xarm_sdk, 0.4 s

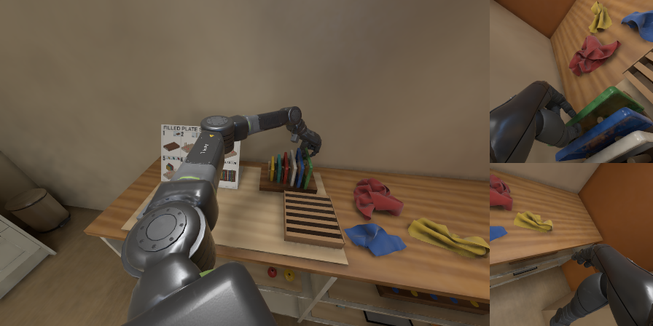R 503 -189 312, 0 0 -100, 100 0 0, 96, tips 15 -12 123, 21 106 124, 4 106 125, -13 107 122, -28 104 102. L 606 472 191, 18 14 -97, -78 63 -5, 4, tips 15 -34 124, 16 -60 125, 6 -45 62, -10 -43 56, -22 -42 51. Base. Head 60 36. Camera 47 77 611, 40 70 -59, 86 -51 -2
right.set_servo_cartesian([502.9, -189.1, 312.3, -179.8, 0.0, 90.0])
right.set_gripper_position(850)
right.move_thumb(14.9, -12.0, 123.1)
right.move_index(21.1, 105.6, 124.2)
right.move_middle(3.9, 106.3, 125.3)
right.move_ring(-12.5, 106.7, 121.6)
right.move_little(-28.1, 104.4, 102.2)
left.set_servo_cartesian([606.5, 472.2, 191.3, -177.0, 12.8, -128.2])
left.set_gripper_position(32)
left.move_thumb(14.8, -33.8, 123.7)
left.move_index(15.6, -59.8, 125.2)
left.move_middle(6.5, -44.9, 62.5)
left.move_ring(-9.9, -43.0, 55.9)
left.move_little(-21.7, -41.5, 51.0)
base.move(0.0, 0.0, 0.0)
head.move(59.6, 35.8)

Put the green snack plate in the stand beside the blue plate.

right.set_servo_cartesian([503.0, -189.1, 312.2, -179.8, 0.0, 90.0])
left.set_servo_cartesian([606.2, 472.1, 190.8, -177.1, 12.8, -128.3])
left.set_gripper_position(68)
left.move_thumb(14.8, -30.6, 123.8)
left.move_index(15.6, -62.5, 125.3)
left.move_middle(6.4, -45.1, 63.2)
left.move_ring(-10.0, -43.3, 55.7)
left.move_little(-20.9, -40.7, 51.6)
